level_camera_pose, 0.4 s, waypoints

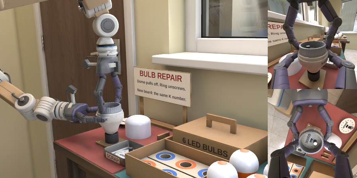R -82 238 899, 0 100 -1, 47 1 88, 63, tips 0 -44 146, 0 36 146. L -88 268 899, 92 0 -39, -39 0 -92, 76, tips 0 48 146, 0 -44 146. Base. Camera 361, -1 21 98, 100 4 0
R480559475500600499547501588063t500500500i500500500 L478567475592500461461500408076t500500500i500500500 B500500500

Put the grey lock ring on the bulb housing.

R480560475500600499543501590064t500498500i500502500 L478567475592500461461500408061t500448482i500569462
